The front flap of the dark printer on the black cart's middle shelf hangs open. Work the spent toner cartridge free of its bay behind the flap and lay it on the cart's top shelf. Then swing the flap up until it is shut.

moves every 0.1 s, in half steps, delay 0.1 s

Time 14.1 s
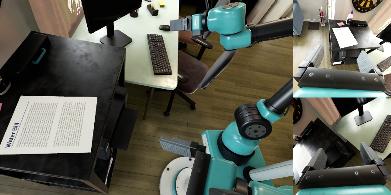C556 R543597404428553545566529570094 L511570261416540537539496592094

hold
L499504503
L498512507499500498500
L497524516497498497500
L496538525496498495500
L490556535493496492500
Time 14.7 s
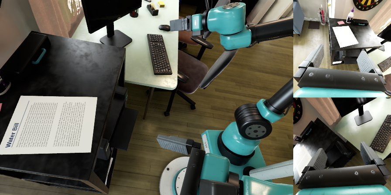C556 R543597404428553545566529570094 L511574264417542536538496593094

L489568542493496492500
L491576549493496492500
L491582549493494492500
L490586552491494492500
L488590552494494494500
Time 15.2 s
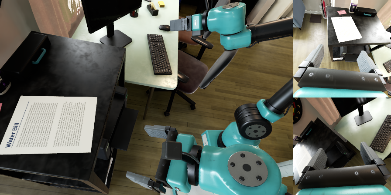C556 R543597404428553545566529570094 L508594276419551528533500594094

L490588554494496496500
L492586551494496496500
L492586551494496496500
L491586549497496497500
L491586549497496499500
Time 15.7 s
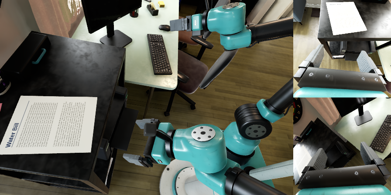C556 R543597404428553545566529570094 L505616289420555522529504596094

L491584549498496501500
L493584549498498501500
L492584547498498501500
L492584547
L492582547501498502500
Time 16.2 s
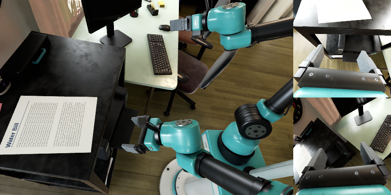C556 R543597404428553545566529570094 L503641304419556518526506596094

L494584544
L494586544501498504500
L494584544
L494584544501500504500
L494584544501500504500
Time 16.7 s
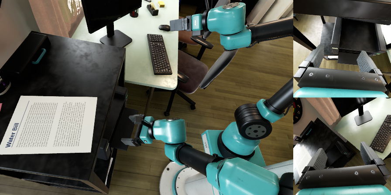C556 R543597404428553545566529570094 L501664317417554517524506597094

L494586544501498504500
L496586544504498505500
L496586544504500505500
L496586544504500505500
L496590546504500505500
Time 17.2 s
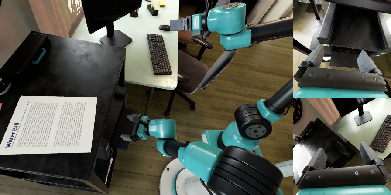C556 R543597404428553545566529570094 L499688329415550518523505597094

L496590544504500507500
L496588544504500507500
L497586541504500505500
L498582539504500505500
L499574534504502505500
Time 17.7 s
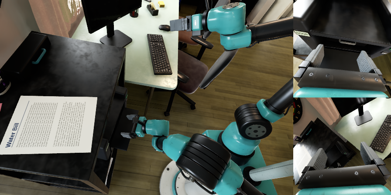C556 R543597404428553545566529570094 L498712341412544519522502597094

L501560529504502505500
L502542518503500503500
L502528512503500501500
L500512506
L499504504
